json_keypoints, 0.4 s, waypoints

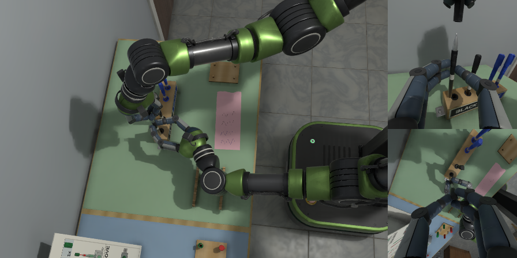R 726 100 238, -5 -8 -100, -76 -64 9, 0, tips 0 -8 146, 12 13 147, -12 3 144. L 722 95 129, 94 -34 0, -34 -94 0, 5, tips 0 12 145, 12 -10 146, -12 -10 146. Base. Camera 481 443 1145, 12 -32 -94, -99 -12 -9
{"right": {"points": [731.8, 109.4, 357.7, 733.9, 106.6, 237.3, 718.6, 93.8, 239.0], "thumb": [0.0, -8.3, 145.7], "index": [11.5, 13.0, 147.3], "middle": [-11.5, 2.9, 144.4]}, "left": {"points": [609.0, 135.9, 129.6, 717.5, 83.2, 129.4, 726.0, 106.6, 129.3], "thumb": [0.0, 11.7, 144.7], "index": [11.5, -10.4, 146.4], "middle": [-11.5, -10.1, 146.0]}, "base": [0.0, 0.0, 0.000]}

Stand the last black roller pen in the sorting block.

{"right": {"points": [735.1, 110.8, 331.5, 736.0, 107.0, 211.1, 720.4, 93.9, 213.2], "thumb": [0.0, -1.2, 142.7], "index": [11.5, 0.5, 142.3], "middle": [-11.5, 1.9, 144.2]}, "left": {"points": [611.1, 136.5, 123.9, 720.3, 85.7, 123.4, 727.2, 104.5, 123.3], "thumb": [0.0, 2.0, 140.5], "index": [11.5, -1.6, 142.6], "middle": [-11.5, -1.2, 142.1]}, "base": [-0.5, 0.4, 0.000]}
